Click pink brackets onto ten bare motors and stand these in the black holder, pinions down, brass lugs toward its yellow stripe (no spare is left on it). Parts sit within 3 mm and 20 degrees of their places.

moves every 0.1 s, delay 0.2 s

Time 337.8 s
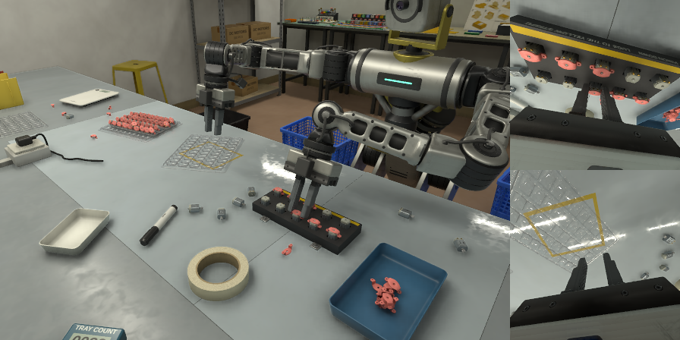C529 R468593481488598487573500432031e496553555 L521609402471591469573500432031e603574392

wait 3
L500499500
L500497500
L500494500e500492498
L503488495501502498500e502489496
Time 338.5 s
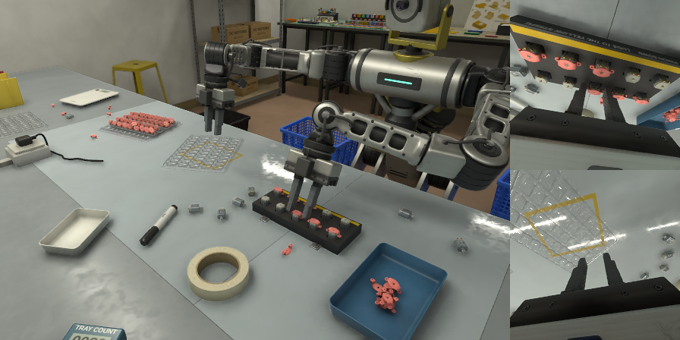C529 R468593481488598487573500432031e496553555 L521609402471591469573500432031e603573392

L506484486502504496500
L512487471504510491500
L519493457506515487500
L524497447508518485500
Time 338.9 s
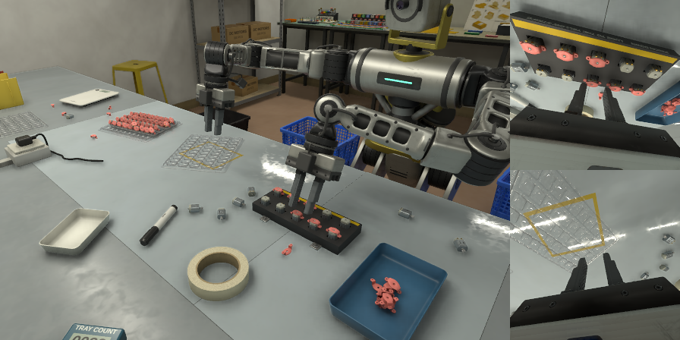C529 R468593481488598487573500432031e496553555 L523603398474592472570499429031e605569390

L525500444509520485500
L524501444509520486500
L523501448509519488500
L518500461507515491500
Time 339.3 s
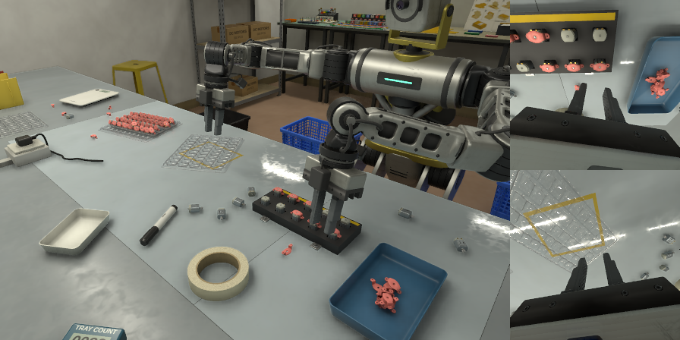C529 R468593481488598487573500432031e496553555 L533602375489599489548496412031e609564386

L511500475505510494500
L505500488
hold
hold
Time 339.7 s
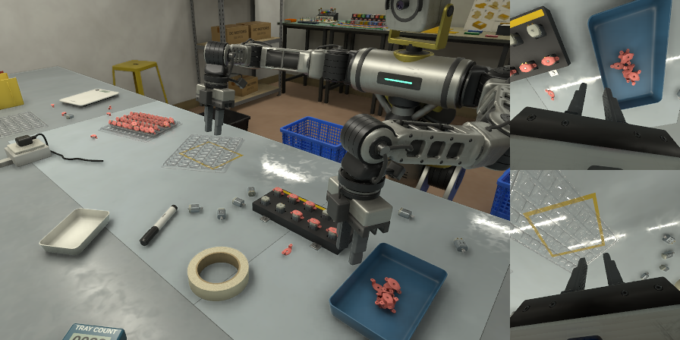C529 R468593481488598487573500432031e496553555 L540602361500600501530501405031e605559388

hold
hold
L506502497503497500500
L513503494507494500500
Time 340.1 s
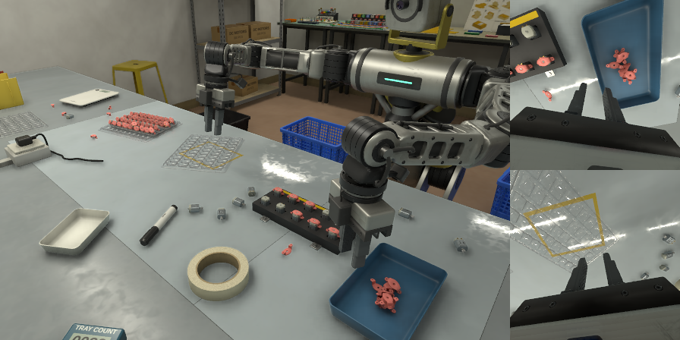C529 R468593481488598487573500432031e496553555 L540602360500600500530500405031e605559388

L525505489513488499500
L533507487518483498500
L533510486518483498500
L526511490515487498500
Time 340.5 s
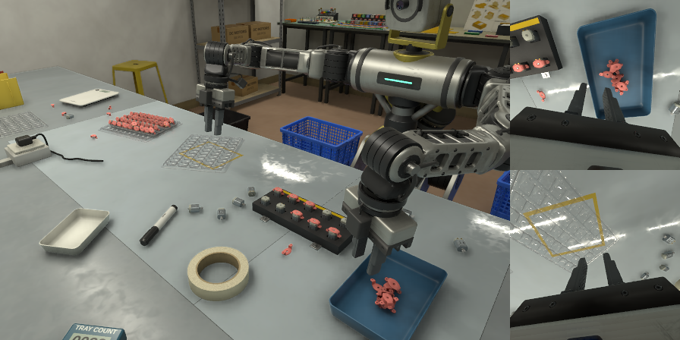C529 R468593481488598487573500432031e496553555 L549604356500598518545516412031e609561386

L516510494509493498500
L506507498504497499500
L501503500
L500501500
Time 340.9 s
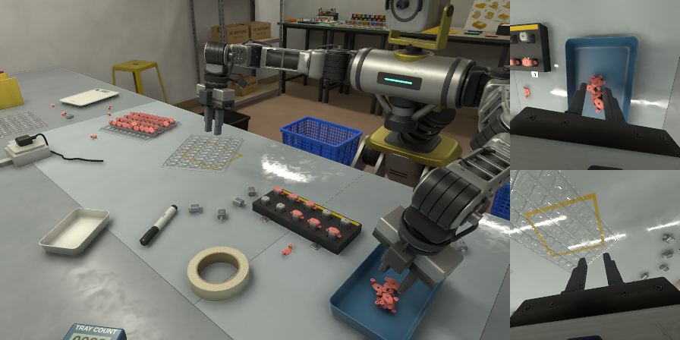C529 R468593481488598487573500432031e496553555 L557608353499595532556527422031e609561386

hold
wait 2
L500503500
L500506501
L500509502500500499500
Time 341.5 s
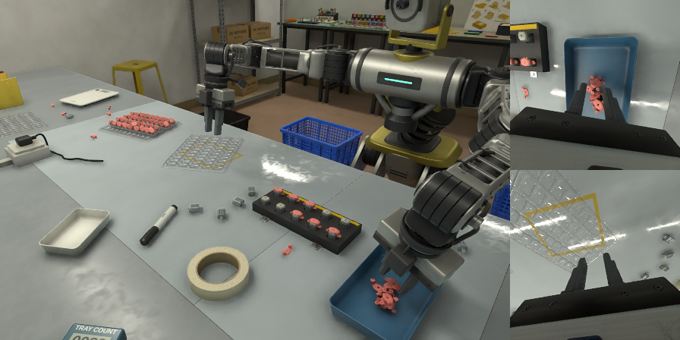C529 R468593481488598487573500432031e496553555 L557609353499595532556527422031e609561386

L500511503
L500510503
L500507501
L500504500
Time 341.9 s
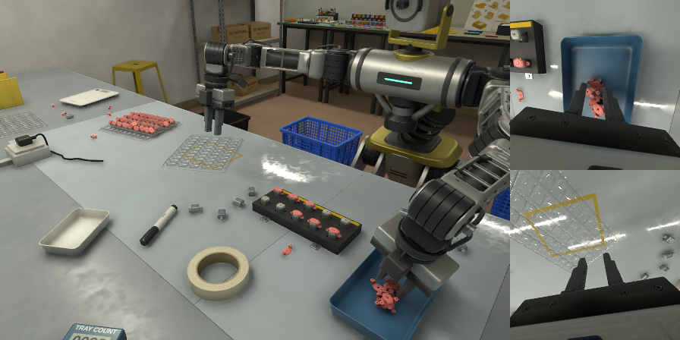C529 R468593481488598487573500432031e496553555 L557613354500595532557527422031e610564386

hold
hold
L500500500500500500469
hold
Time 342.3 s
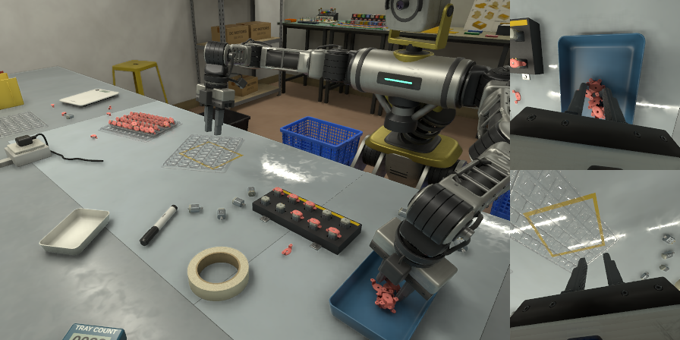C529 R468593481488598487573500432031e496553555 L557614354500595532557527422031e610565386

hold
hold
hold
hold
L500499500
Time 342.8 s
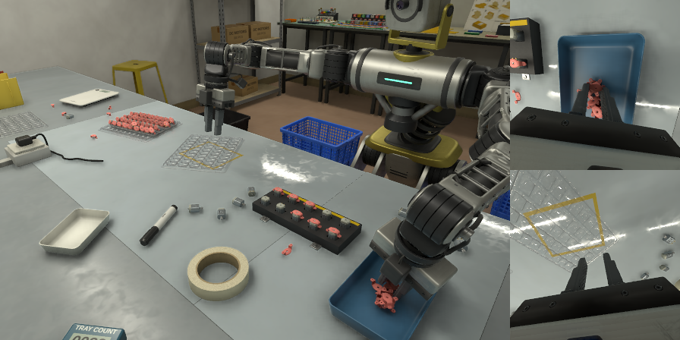C529 R468593481488598487573500432031e496553555 L557614354500595532557527422023e610565386

L500497500
L500493500
L500489500
L500482500
L500476500
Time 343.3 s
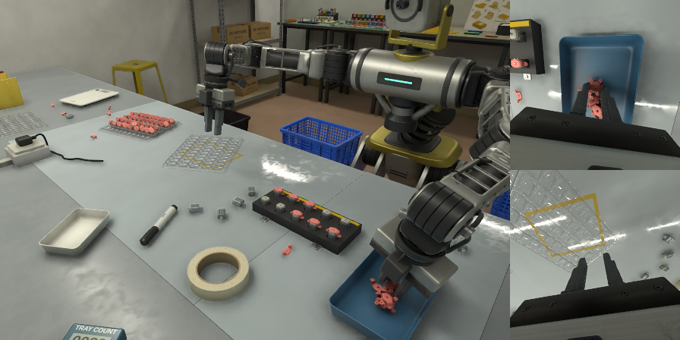C529 R468593481488598487573500432031e496553555 L557612354500595532557527422023e610564386

L500477500
L500483500
L500491500
hold
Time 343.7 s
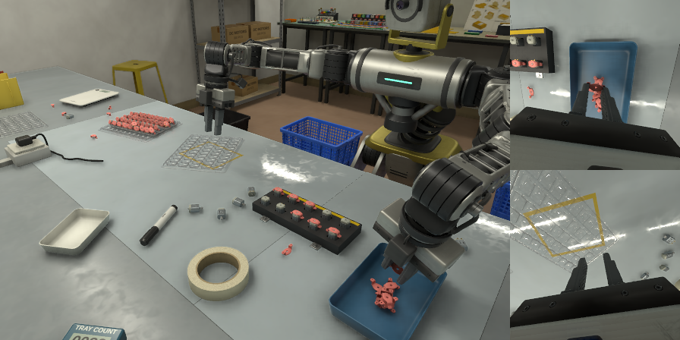C529 R468593481488598487573500432031e496553555 L557603354499595532557527422023e609559386

hold
hold
hold
L504501507499500498500e513505493
L508501514498500497500e525511488
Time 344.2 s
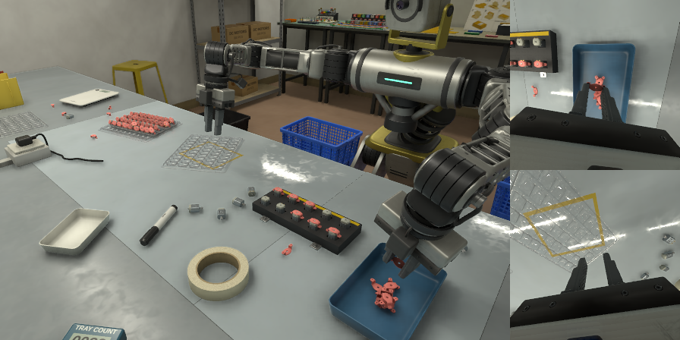C529 R468593481488598487573500432031e496553555 L557602354500595532557527422023e609559386

L514502523497500496500e535512485
L517503530496500495500e536507486
L521504536496500494500e537500488
L524504542495500493500e534491490
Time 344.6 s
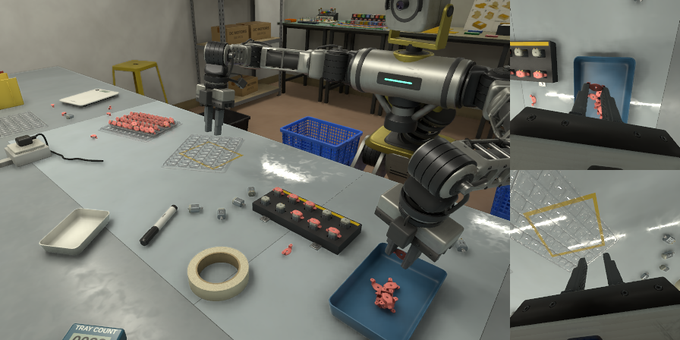C529 R468593481488598487573500432031e496553555 L562603363505596527558519421023e623563380

L527505546494501492500e531482492
L526507546494501492500e523484495
L523511540495500493500
L515517526497500495500
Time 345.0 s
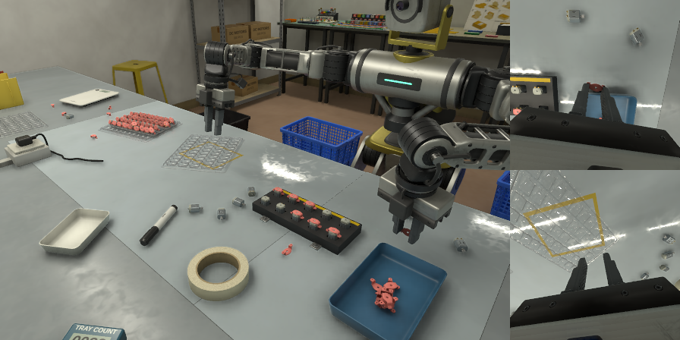C529 R468593481488598487573500432031e496554555 L573605382516597518559505419023e636558377

L508523513499500497500
L503523505
L500518501
L500510500
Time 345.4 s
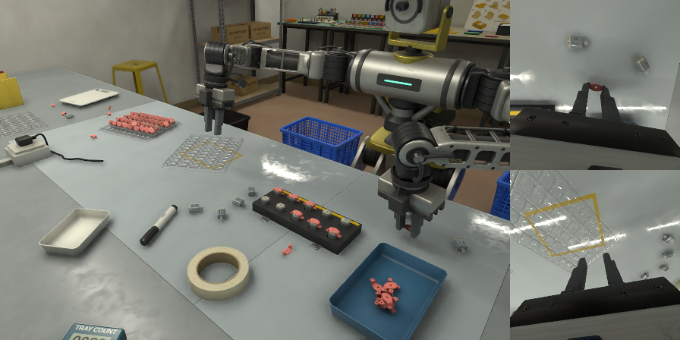C529 R468593481488598487573500432031e496553555 L577614389521597515559500419023e638561377

L499505500
hold
hold
hold
L500501500500500501510
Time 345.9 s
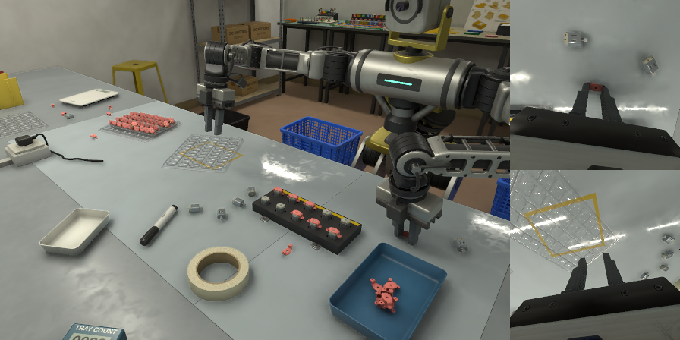C529 R468593481488598487573500432031e496553555 L577616389521597515559500419023e638562377

L500501500500500501508
L500501500500500500500
hold
hold
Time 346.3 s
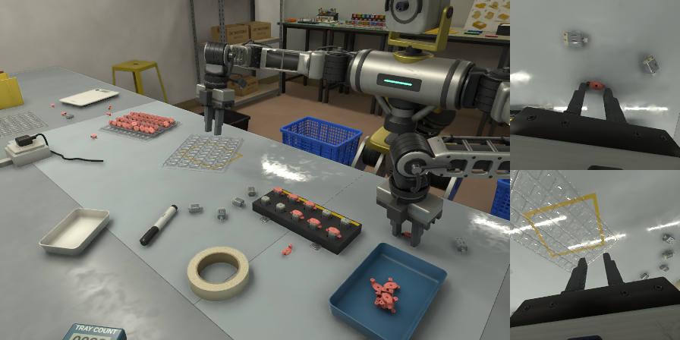C529 R468593481488598487573500432031e496553555 L577617389521597515559500419031e638562377

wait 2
L500498500
L500496500499500501500
L500492500498500503500
L501490501496500506500
L503490501493500510500
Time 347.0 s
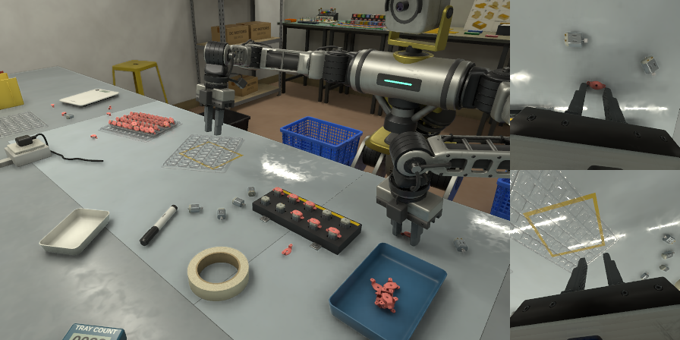C529 R468593481488598487573500432031e496553555 L577616389520597514559500419031e639562377

L503492502491500512500
L503494502492500511500
L502496501494500508500
hold
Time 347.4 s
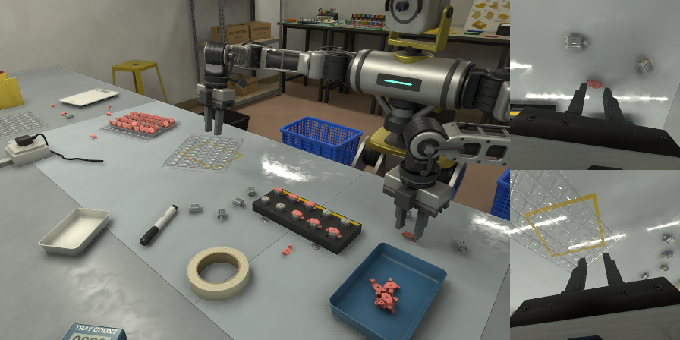C529 R468593481488598487573500432031e496553555 L578612390505600504559500419031e647560376

hold
hold
hold
hold
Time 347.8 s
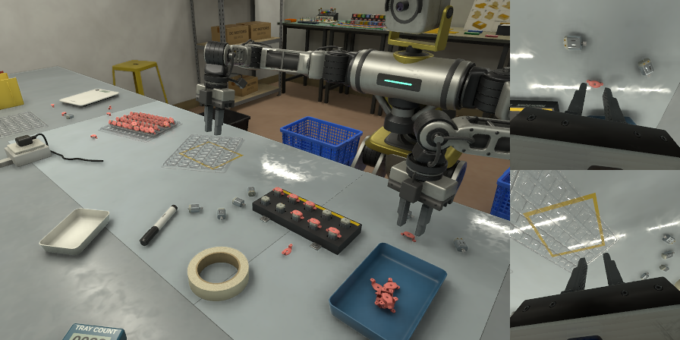C529 R468593481488598487573500432031e496553555 L579611390500600500559500419031e649560376

L501503501500499500500
L501506502500498500500
L501510502500498500500e502499500
L501512501e503500500
L501510500500499500500e503502500
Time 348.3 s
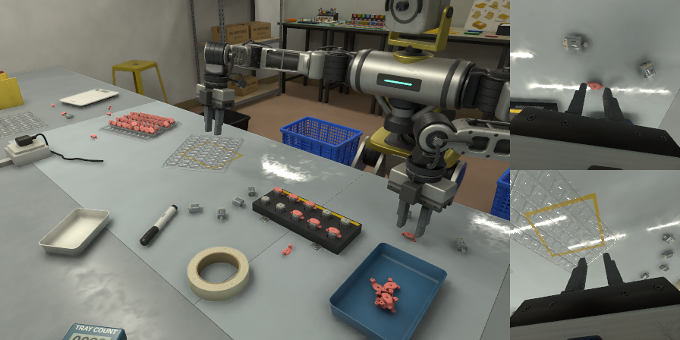C529 R468593481488598487573500432031e496553555 L579613391500600500560500420031e649560376

L501508500e502504500
hold
hold
L499500500500500500469
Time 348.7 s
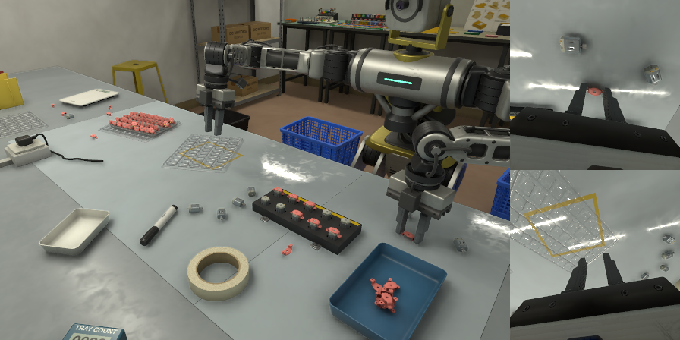C529 R468593481488598487573500432031e496553555 L579617391500600500561500421031e650561377

hold
hold
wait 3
L500497500
L500493500
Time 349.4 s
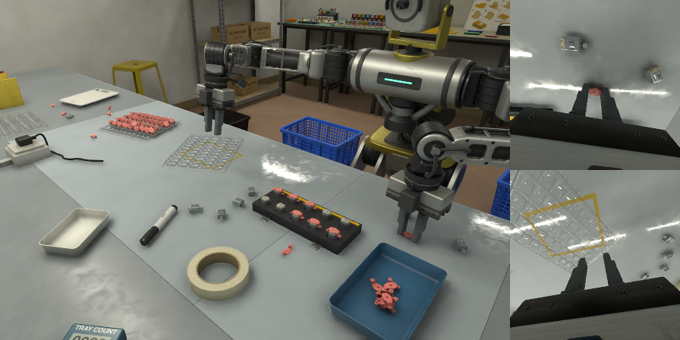C529 R468593481488598487573500432031e496553555 L579617391500600500561500421023e650561377

L500484500
L499476501
L490474503500499500500
L477476505
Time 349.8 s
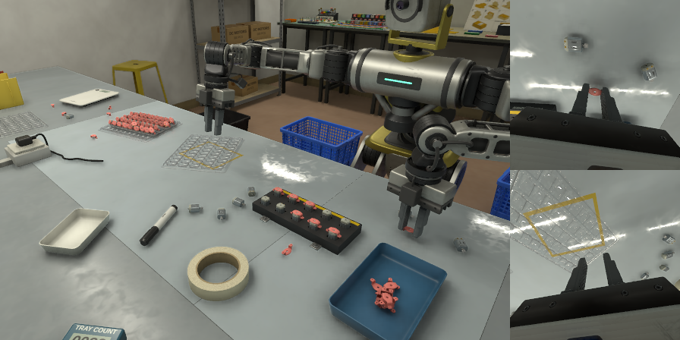C529 R468593481488598487573500432031e496553555 L579610391500600500561500421023e649559376

L461484509500498500500
L448492513500496500500
L441497515500495500500
L439499515499496501500e440495517
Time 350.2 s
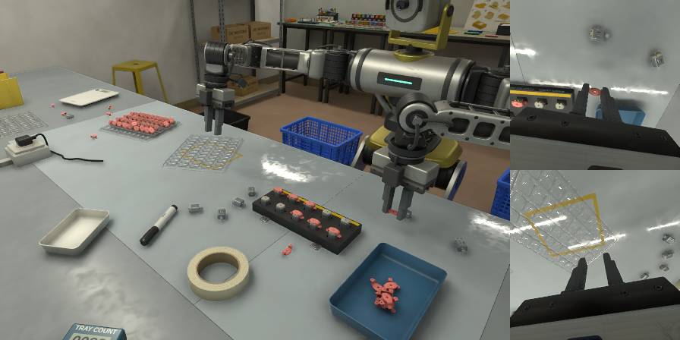C529 R468593481488598487573500432031e496553555 L564603395501600500564500423023e633556377

L439499514499496501500e442494522
L439499514500496501500e445496527
L438499514500496501500e445496534
L440500514499496501500
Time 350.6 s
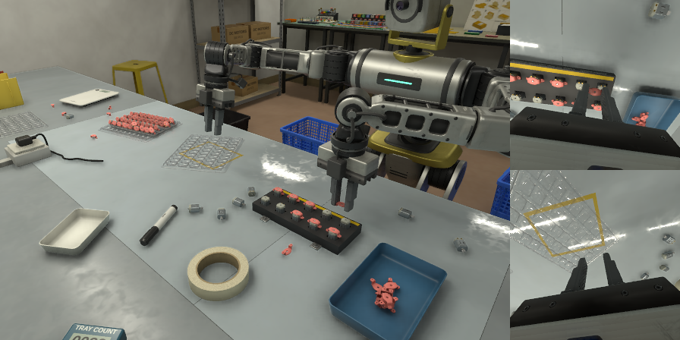C529 R468593481488598487573500432031e496553555 L538602401501600501569500427023e608554387

L446502513499496501500
L454505510500497501500
L469510506500498501500
L484514503
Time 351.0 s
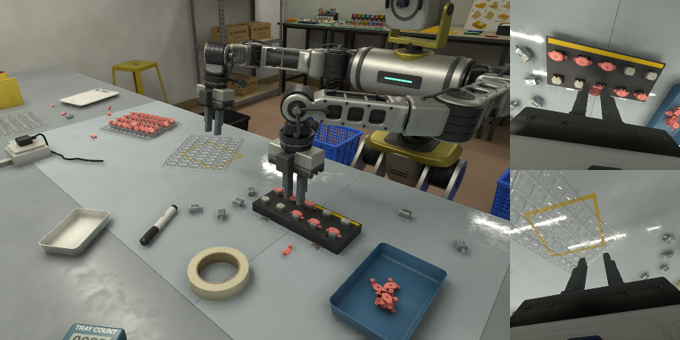C529 R468593481488598487573500432031e496552555 L515603407501600501573500431023e587553405

L494513499
L498508499
L500504500
hold
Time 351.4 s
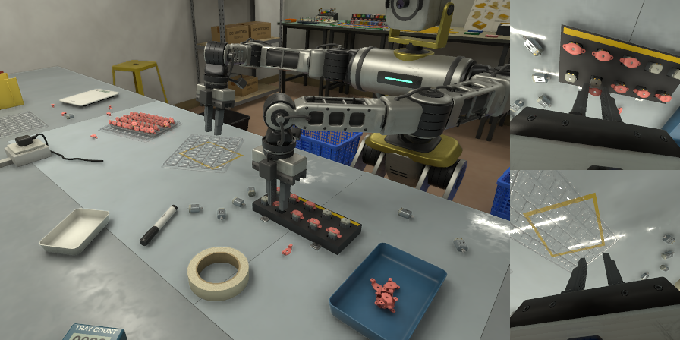C529 R468593481488598487573500432031e496552555 L511608408500600500573500432023e583556411

hold
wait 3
L501500501
L503500503
L504500505
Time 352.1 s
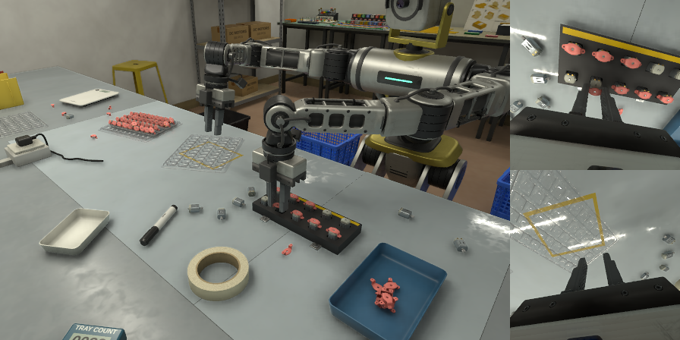C529 R468593481488598487573500432031e496552555 L511608408500600500573500432023e583556410

L504500504500499500500
L503501503
L502503502
L501504501
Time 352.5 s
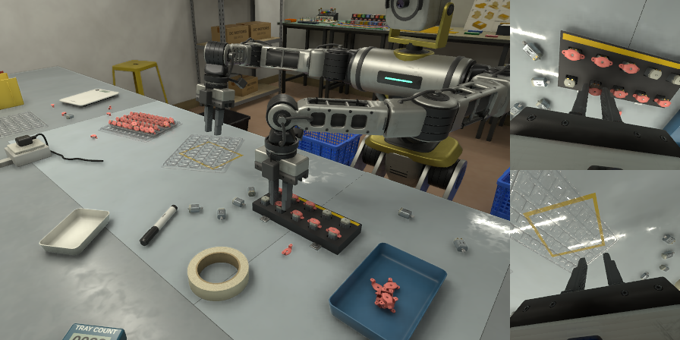C529 R468593481488598487573500432031e496552555 L513608409500600500574500432023e585556408

L500504500
L500503500
hold
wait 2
L500505499
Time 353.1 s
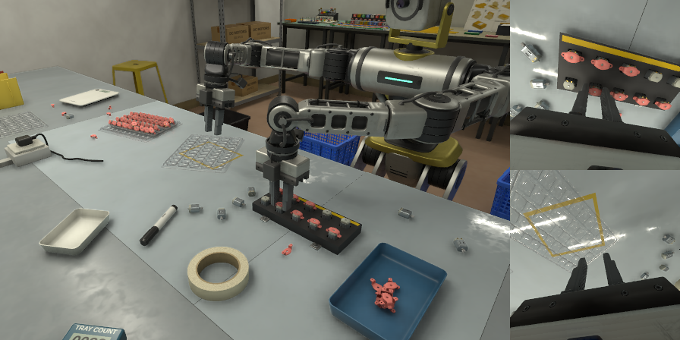C529 R468593481488598487573500432031e496552555 L513609410500600500574500432023e585557408

L500508499
L500512500
L500516500
L500518499
L500520499
hold
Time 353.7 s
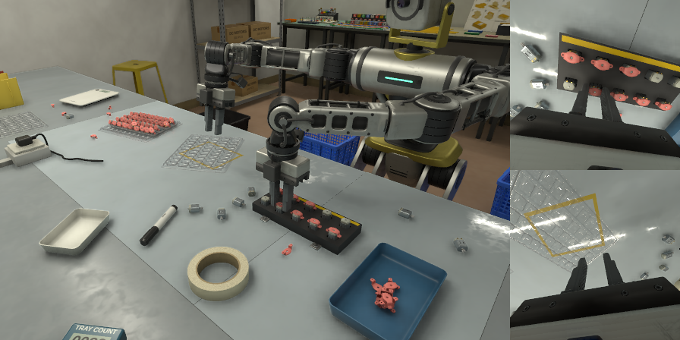C529 R468592481488598487573500432031e496552555 L513609410499600500574501432023e585557408

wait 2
L500518499
L500515499
L500510499
L500505499
L500500499
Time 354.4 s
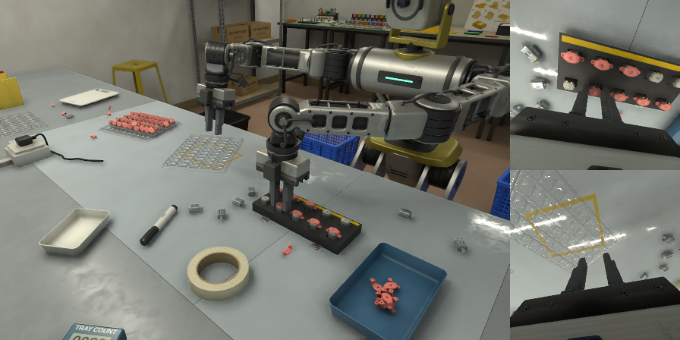C529 R468593481488598487573500432031e496552555 L513609410499600500574500432023e585557408

L500497499
L500495500
L500495500
L500497500
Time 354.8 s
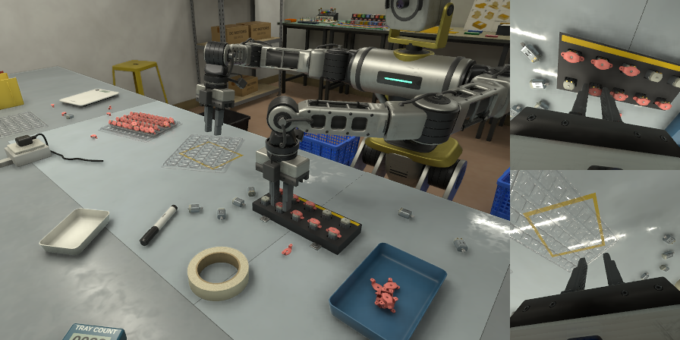C529 R468593481488598487573500432031e496552555 L513609410500600500574500432023e585557408

hold
hold
hold
hold
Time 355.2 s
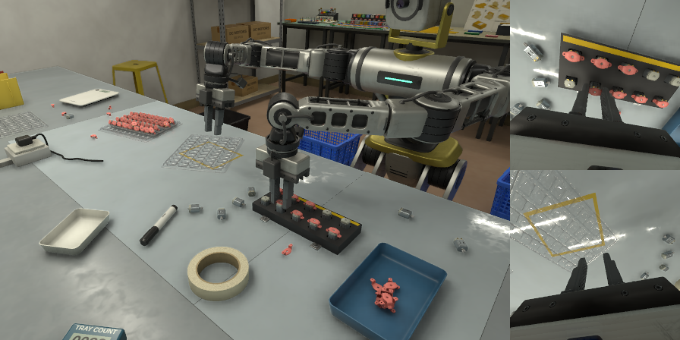C529 R468593481488598487573500432031e496552555 L513607410500600500574500432023e585556408

L500502500
L500504500
L500505500
L500504500
hold
L500501500
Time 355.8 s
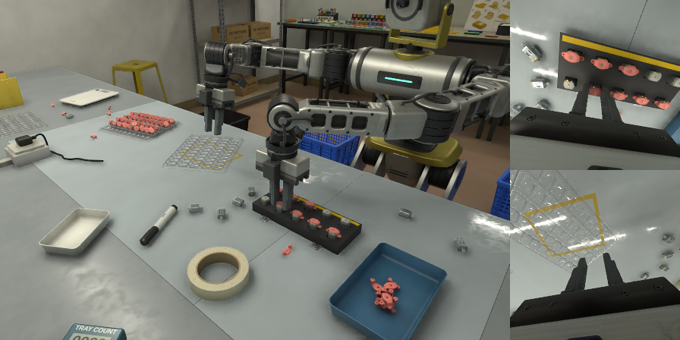C529 R468593481488598487573500432031e496552555 L513609410500600500574500432023e585557408

hold
hold
L500500500500500500510
L500500500500500500507
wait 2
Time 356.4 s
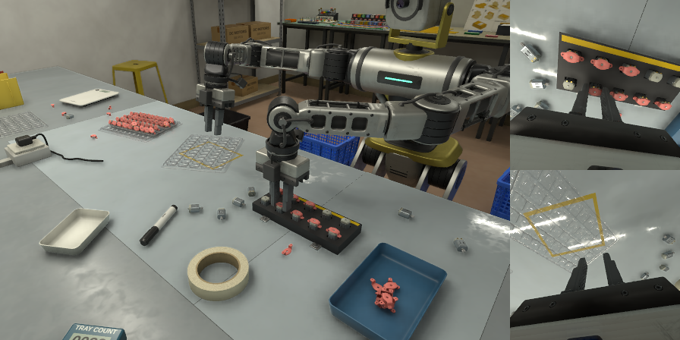C529 R468593481488598487573500432031e496552555 L513609410500600500574500432032e585557408

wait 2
L500499500
L500497500
L501492498
Re500500499 L503485495500499500500e503489496
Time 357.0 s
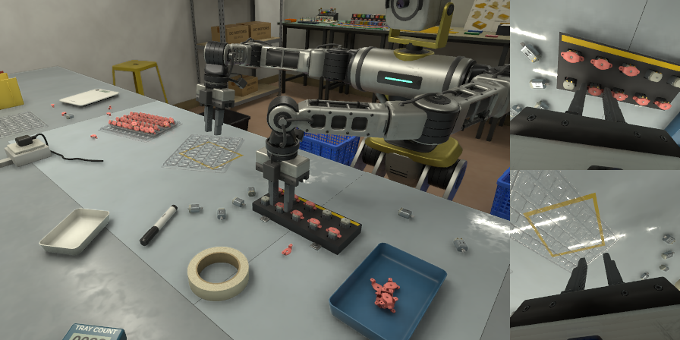C529 R468593481488598487573500432031e496552555 L513609410500600500574500432030e585557408

L509483485500497500500
L517487471500494500500
L524493459500491500500
L528498452500489500500
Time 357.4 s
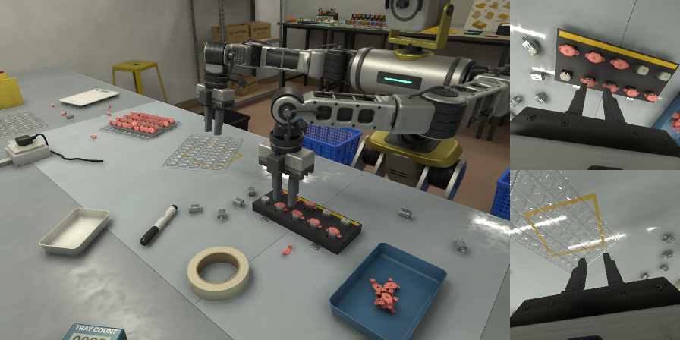C529 R468593481488598487573500432031e496552555 L517603403500600500577500436030e589553403

L530500449500489500500
L531501448500489500500e527497477
L531501448500489500500
L531500448500488500500
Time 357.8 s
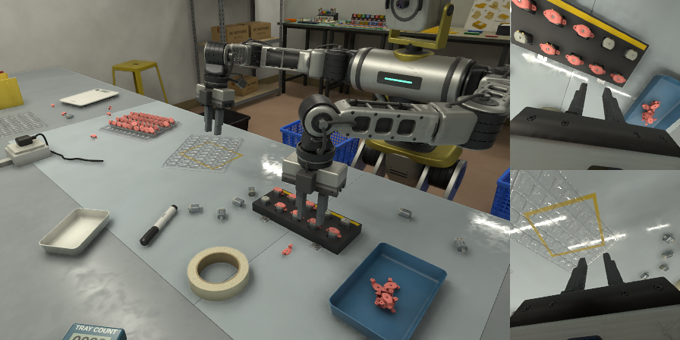C529 R468593481488598487573500432031e496553555 L529602382500600500586500449030e600553392

L530500448500488500500
L531501448500489499500
L530501449500489499500
L529501451500489500500
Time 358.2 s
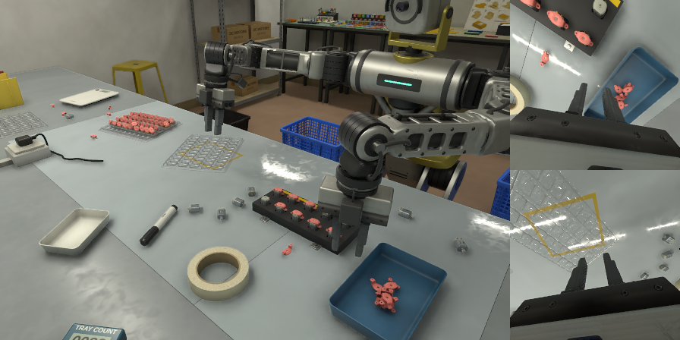C529 R468593481488598487573500432031e496553555 L542602359500600500593500464030e609554386

L523501460499491500500
L516501472499494500500
L508500485
hold
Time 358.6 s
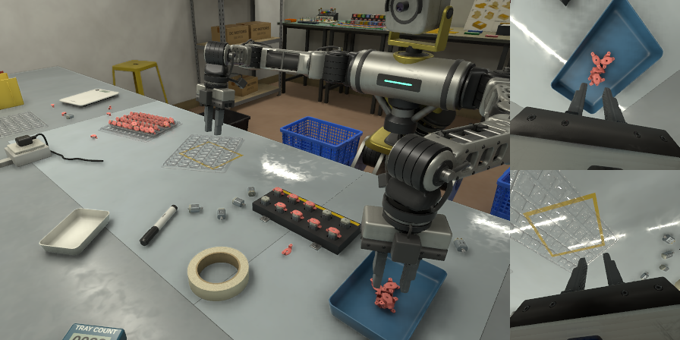C529 R468593481488598487573500432031e496553555 L553603342500600500597500477030e610554386

hold
hold
L500500500
L500500500500499500500
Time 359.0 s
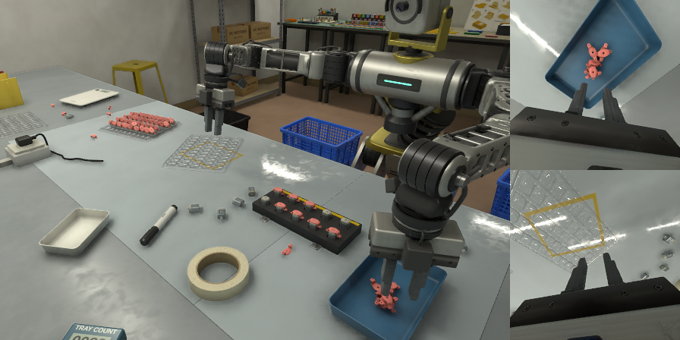C529 R468593481488598487573500432031e496553555 L553603341500600500597500477030e609554386

hold
hold
L500500501499507501500
L500500501497515501500
L501501502495527502500
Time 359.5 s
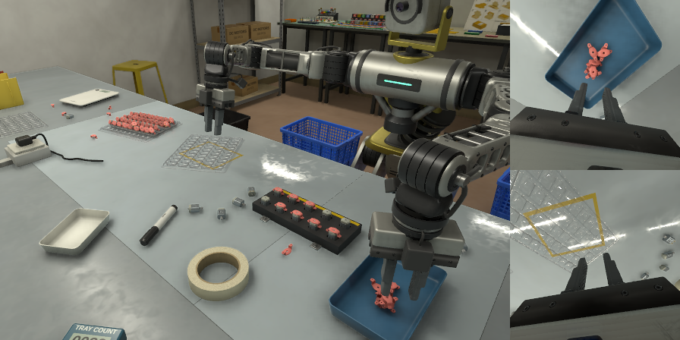C529 R468593481488598487573500432031e496553555 L553603341500600500597500477030e610554385

L501502504493538503500
L501502505490545503500
L500501506489548503500e532501490
L500501506488550501500
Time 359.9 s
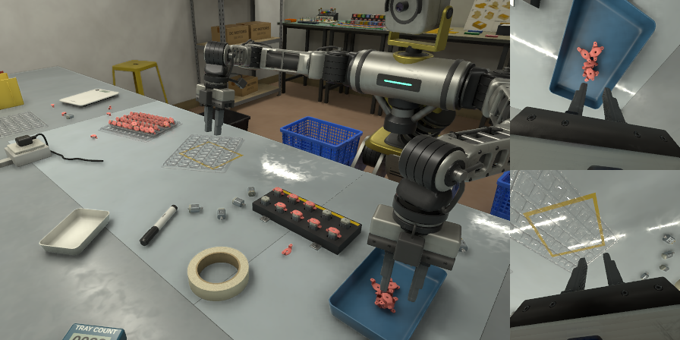C529 R468593481488598487573500432031e496553555 L553603342495600492578499437030e621556380

L501501506486550499500
L501502506484549497500
L501502506483548496500
L501502506482547495500e520499497
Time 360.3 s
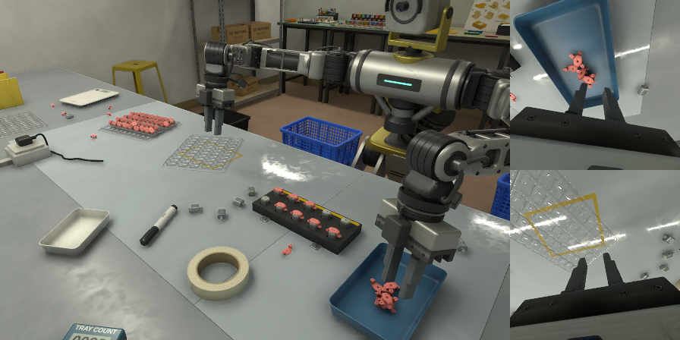C529 R468593481488598487573500432031e496553555 L554604345484597481516483403030e632556378

L501502505481547493500e520496498
L501501505480546492500
L500501506479545491500
L501502506477545489500
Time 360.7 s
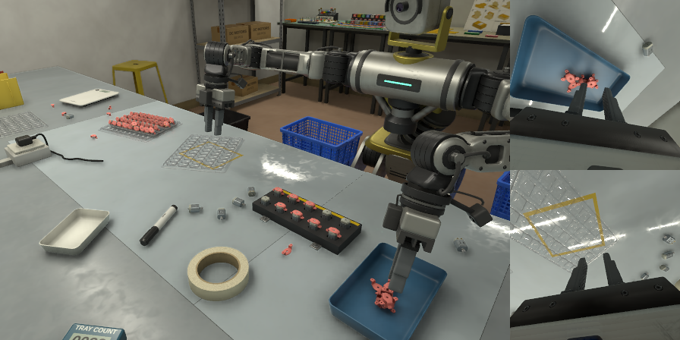C529 R468593481488598487573500432031e496553555 L554604347474591469449460424030e640556376

L500502505476543488500
L500503505478537488500
L501505504482531490500
L501506503488520493500
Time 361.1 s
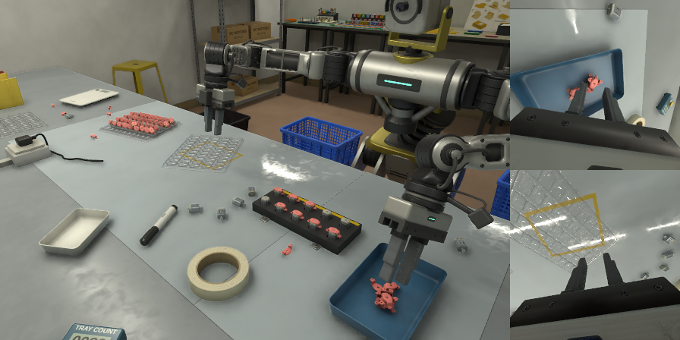C529 R468593481488598487573500432031e496553555 L554605349465584459411456486030e646556376

L501506501494510497500e502499500
Le500498500
hold
hold
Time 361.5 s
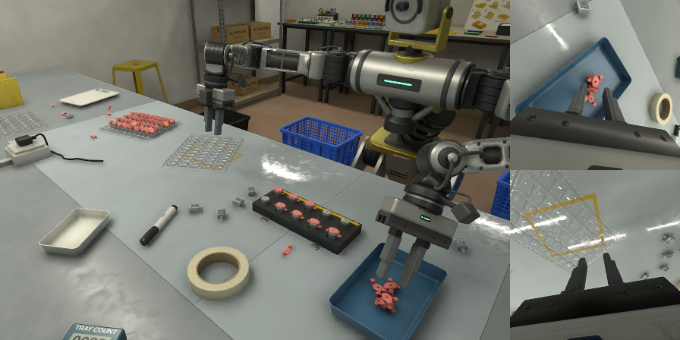C529 R468593481488598487573500432031e496553555 L554607351461581456408464515030e648556376

L500500500500500500500
hold
hold
L499503499497497499500
L498505499495494499500
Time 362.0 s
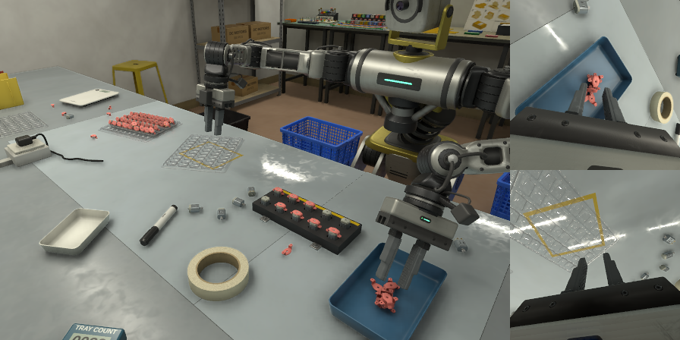C529 R468593481488598487573500432031e496553555 L555608351461581456408464515030e648556376

L498509499493493499500
L498510497493493499500
L498510497496496499500
L498507497
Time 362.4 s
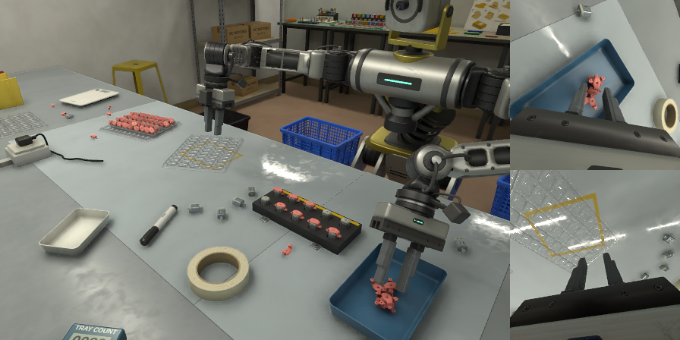C529 R468593481488598487573500432031e496553555 L554611350466577445406466510030e643557376

hold
L500501500
L500500500500500500470
L500500500
